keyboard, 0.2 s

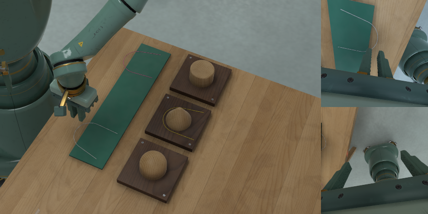R -406 1054 794, 0 100 0, -99 0 -17, 110. L -189 1166 801, 0 100 1, -89 0 46, 14. Camera 2034, 2 82 58, 100 -2 0

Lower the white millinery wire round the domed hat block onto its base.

L> a7 f20 s5 e3
